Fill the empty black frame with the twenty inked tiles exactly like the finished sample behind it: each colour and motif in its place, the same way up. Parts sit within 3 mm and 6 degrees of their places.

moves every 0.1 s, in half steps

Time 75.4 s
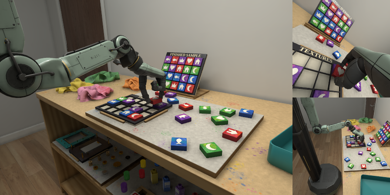C520 R504567443512599497584492554025t520525649i520585650m508553580r487550571e420520359

R478506555505452497500
R488506530504472499500
R495502513
R499500504502496500500
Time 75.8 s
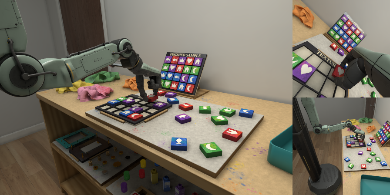C520 R501568451514599501568490572025t520525649i520585650m508553580r487550571e421520360

R500500500502500500500
hold
hold
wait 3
R498502500
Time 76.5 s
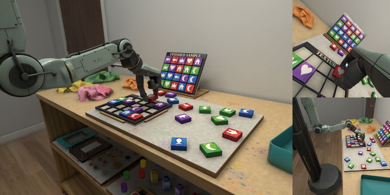C520 R501568452514599502568489572025t520525649i520585650m508553580r487550571e420520360

hold
hold
hold
R500512500
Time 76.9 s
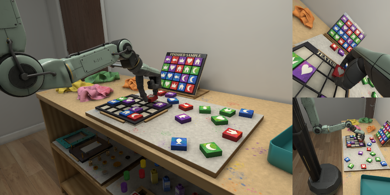C520 R501569452514599502568489572025t520525649i520585650m508553580r487550571e420520360

R500522500498500502500
R500520502
R500510502
R498506500
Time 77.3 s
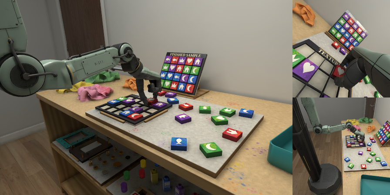C520 R500573452513599501568491572025t520525649i520585650m508553580r487550571e421520360

R496504499
R498504500
R500506500502500500500
R502506498507500506500
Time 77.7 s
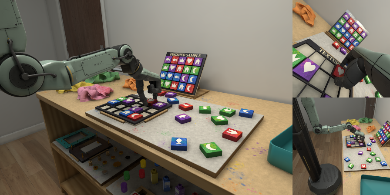C520 R500574452512599502568490572025t519525649i520585650m508553580r487550571e420520360

R505506495512500513500
R503504496508500510500
R502502500504500503500
hold
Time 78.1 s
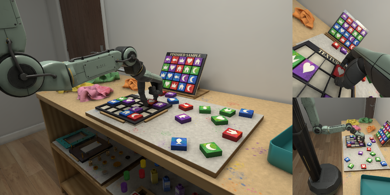C520 R501574452507600507569490572025t519525649i520585650m508553580r487550571e421520360

R500500500
Rt501504500i500496500
Rt500501500i500499500
Rt500499500i500501500
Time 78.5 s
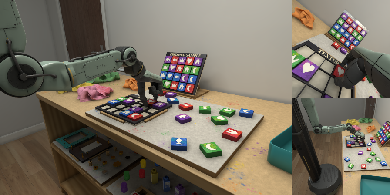C520 R501574452507599507569490572026t519524649i520585650m508553580r487550571e421520360

hold
Rt500499500i500501500
Rt500499500i500501500
Rt500497500i500503500
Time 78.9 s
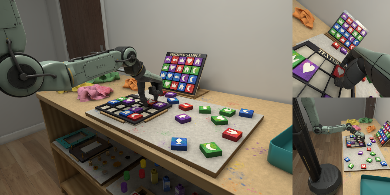C520 R501574452507599507569490572028t519523649i520587650m508553580r487550571e421520360

hold
Ri500502500m500500501r500500501
Rt500501500i500502500m500499505r500499504
R500498500t500501500m500500507r500499506
R500490500t500499500i500503500m500500507r500499506
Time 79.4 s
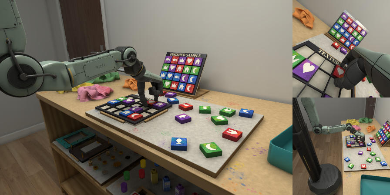C520 R501574452507599507569490572031t519521649i520590650m508552585r487549575e421520360

R500482498t500499500
R505474497r500500502
R513470495498500500500m500500501r500500501
R540476486496498499500r500500501
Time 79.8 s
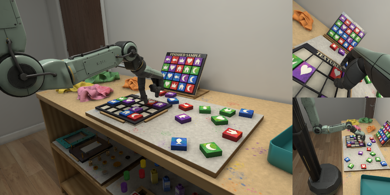C520 R502569451507600507569490572033t519520649i520592650m508553589r487549579e421520360

R568488477493496496500
R596496469491496494500
R612500460489496494500
R620498455488496491500m500500501
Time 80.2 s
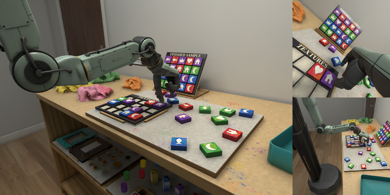C520 R522568444511599501566492575033t519520649i520592650m508553589r487549579e431519366

R621498456488494491500
R621498456488494491500
R621498456488496491500
R621500456488496489500
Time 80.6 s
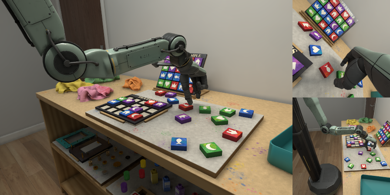C520 R549568434516598492563496578033t519520649i520592650m508553590r487549579e448515372

R620500455488496489500
R620500455488496489500
R617500457490494490500
R606502463489496492500
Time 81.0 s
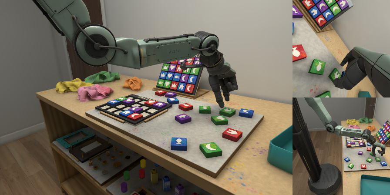C520 R576568424523596485559499581033t519520649i520592650m508553590r487549579e468505375

R590506468491496492500
R564506476493496493500
R537506487
R517502497499500496500
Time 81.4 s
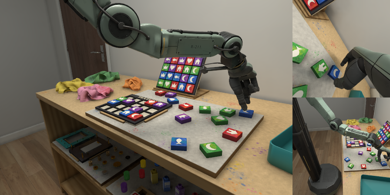C520 R591569418527594481557501582033t519520649i520593650m508553590r487549579e482495377

R504500501
hold
hold
hold
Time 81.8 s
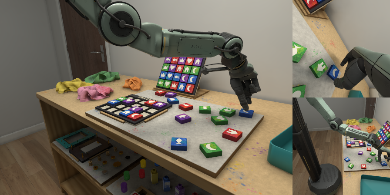C520 R592569418528594480557500582033t519520649i520593650m508553590r487549579e482495377

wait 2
R502498502
hold
R500500502
R498502500
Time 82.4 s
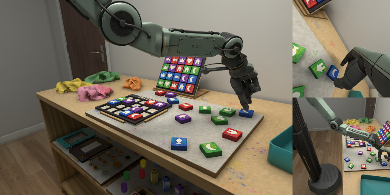C520 R592569418528594480557500582033t519520649i520593650m508553590r487549579e482495377

hold
R500504498
R500518500
R500528500
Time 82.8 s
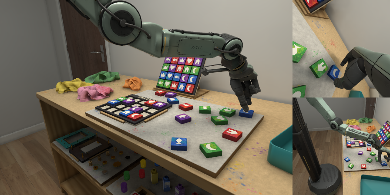C520 R592571418528594480557500582033t519520649i520593650m508553590r487549579e483495377

R500530500
R500524500t501503500i500497500
R500514500t500505500i500494500
R500506500
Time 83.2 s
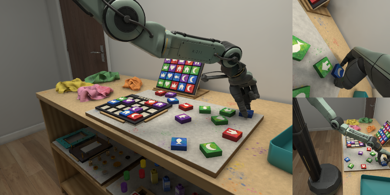C520 R592576418528594480557500582029t519523649i520590650m508553590r487549579e485493378

R500502500t500504500i500495500
Rt500501500
Rt500504499i500494499m500500497r500500498
R498496500m500499496r500500496
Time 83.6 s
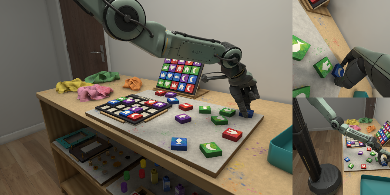C520 R592576418528594480557500582025t519525649i520586650m508553588r487549578e485492378

R498486500t501506499i501494499
R498472502m500500496r500500496
R494460501m500500496r500500497
R479460502498502502500t500506499m500500496r500501497
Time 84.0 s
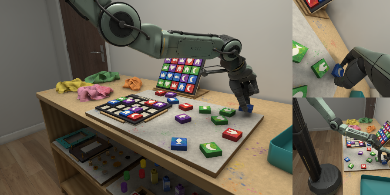C520 R591570418528594480557500582024t520525648i520585650m508552583r487549573e482495377

R452474504
R429488508496502501500m500501498r500501498
R410496510493504503500
R400500512493506503500
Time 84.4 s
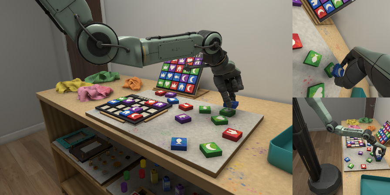C520 R574567420527594477559503580024t519526648i520585650m508553581r487550571e467506375

R387502513493506503500
R375502513491506504500
R369502514491506504500
R367504513491506504500
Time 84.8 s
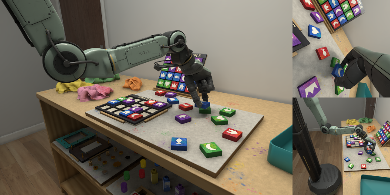C520 R547567422524593471563508577025t519526648i520585650m508553581r487550571e445515372

R367504513491504506500
R366502515491504506500
R368502516491506506500
R369504514491506506500
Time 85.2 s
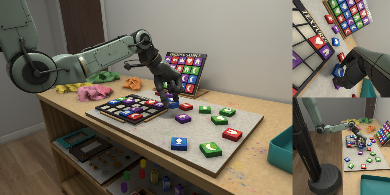C520 R517567425520591464565515574025t519526648i520585650m508553581r487550571e427519365

R375504513491506504500
R385506511493506505500
R412508508495504505500
R448508506
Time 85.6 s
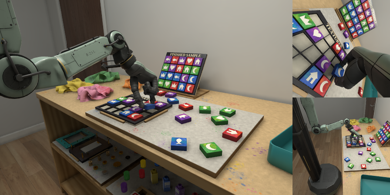C520 R495568426518590459568519571025t519526648i520585650m508553581r487550571e418520357

R474504505497502504500
R491502504
hold
hold
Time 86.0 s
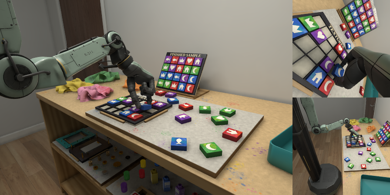C520 R493568427516589458568521570025t519526648i520585650m508553581r487550571e418520357

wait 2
R500500498
hold
R500500498
R500500498
hold
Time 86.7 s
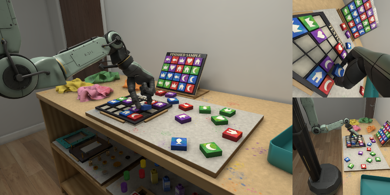C520 R493568426516589458568521570025t519526648i520585650m508553581r487550571e418520357

hold
R500510500
R500520498500500498500
R500520498
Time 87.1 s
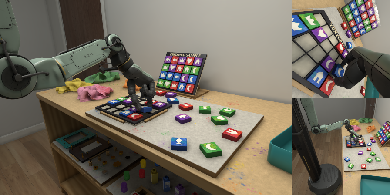C520 R494571426517589458568520570025t519526648i520585650m508553581r487550571e418520356

R500512500
R500506502
R499504504
R500504502
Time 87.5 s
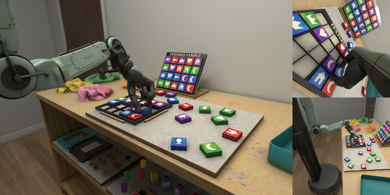C520 R493573426517589458568520570025t519526648i520585650m508553581r487550571e417520356

R500504500
R500504498
hold
R500500500
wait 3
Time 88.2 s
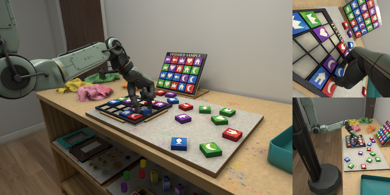C520 R493573426517589458568520570025t519526648i520585650m508553581r487550571e417520356

Rt500502500i500497500
Rt500499500i500499500
Ri500501500
hold
Rt500499500i500501500
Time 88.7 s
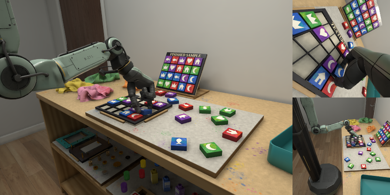C520 R494573426517589459568520570027t519524648i520587650m508553581r487550571e417520356

Ri500501500
Rt500497500i500503500
Rt500498500i500503500m500500501r500500501
Rt500499500m500499505r500499505
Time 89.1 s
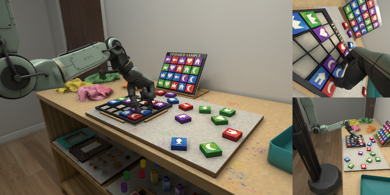C520 R494573426517589459568520570030t519522648i520590650m508553581r487550571e417520356

Rm500500506r500499506
R500496500t500498500i500502499m500500506r500499506
R500490500m500500504
R500482498i500502500r500500502
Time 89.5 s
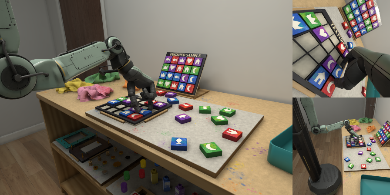C520 R493572426517589459568520570032t519521648i520591650m508553588r487548578e417520356

R504474493502502500500
R517476477504506501500m499500501r500500501
R534486454507514504500
R549492432511520504500m500500501
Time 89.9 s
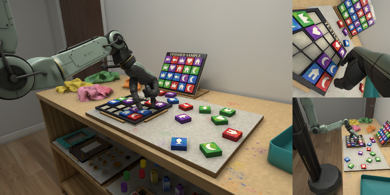C520 R497568421513591461572518567033t519520648i520593650m508552589r487548580e416520355

R555496422516522503500
R558500416516522503500
R561500415516524501500
R561498415516524501500
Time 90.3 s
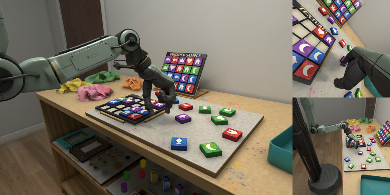C520 R510567404504596471582513556033t519520648i520593650m508552590r487548580e413520354

R561498413514524501500
R563498411515526499500
R564500409515526497500
R565500405517526497500
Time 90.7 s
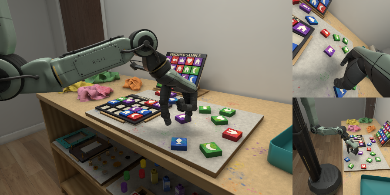C520 R523567385499599484591507541033t519520648i520593650m508552590r487548580e416520356

R565500403517528497500
R564504407515528495500
R558508416515524495500
R541508439511518496500
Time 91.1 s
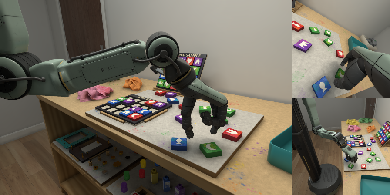C520 R537568365499600498597501523033t519520648i520593650m508552590r487548580e424520357

R524506464504510499500
R509504488500504498500
R503500496
hold
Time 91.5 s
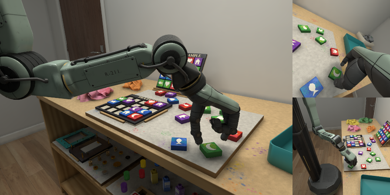C520 R540569360500600501598500518033t519520648i520593650m508552590r487548580e426520356

hold
R500514502
R500528502
R500532500
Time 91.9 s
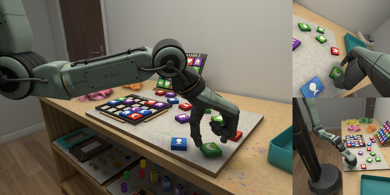C520 R540572361500600500598500518033t519520648i520593650m508552590r487548580e426520357

R500528500t501502500i500498500
R500520502t501505500i500495500
R500510502t500505500
Rt500504500i500495500
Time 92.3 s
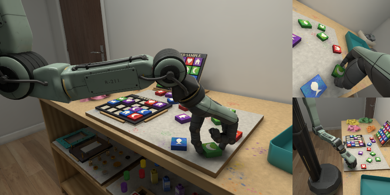C520 R540577361500600500598500518028t520524648i520589650m508552590r487548580e426520357

Rt500503500i500496500
Rt499500500i500498500
R500498498t500504499i500495499m500500497r500500498
R500488498m500499496r500500496
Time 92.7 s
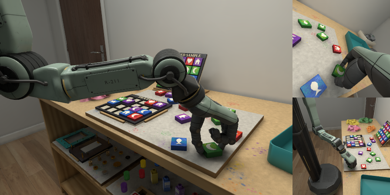C520 R540576361500600500598500518025t519525648i520586650m508552588r487549579e426520357

R500474500500502500500t501505499i501495499
R497462505m500500496r500500496
R491458512500504500500m500500496r500500497
R480470537502514500500t500505500r500501497
